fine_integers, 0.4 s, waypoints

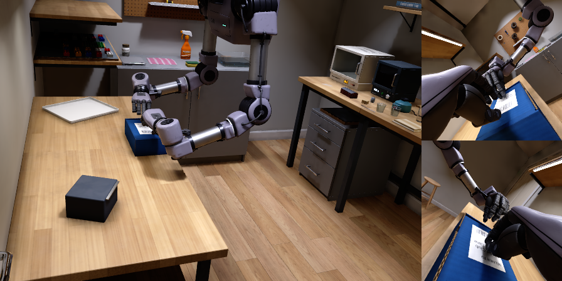R 346 -18 905, 8 52 -85, 12 84 53, 0, tips 16 46 123, 21 55 126, 5 50 125, -11 41 62, -27 39 56. L 341 90 927, 7 -67 -74, -8 74 -67, 18, tips 15 -31 125, 22 -64 126, 5 -64 125, -11 -40 66, -27 -38 59. Base. Camera 652 1407 1485, -36 -84 -40, -93 34 11
34600,-1850,90525,2195,29731,8517,0,1565,4639,12266,2111,5515,12612,500,5042,12451,-1147,4093,6169,-2731,3857,5600,34113,9047,92660,-1593,28924,-11160,1825,1496,-3059,12478,2195,-6385,12554,500,-6381,12546,-1132,-4030,6597,-2713,-3800,5923,0,0,0

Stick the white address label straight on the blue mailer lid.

34757,-842,89925,2205,29748,8527,52,1644,5447,12030,2011,4713,12312,500,4636,12270,-1147,4093,6069,-2748,3812,5523,33957,8039,93260,-3002,29516,-8443,591,1595,-4076,12187,2174,-5851,12408,500,-5895,12399,-1154,-4031,6508,-2709,-3775,5778,-2,-8,0
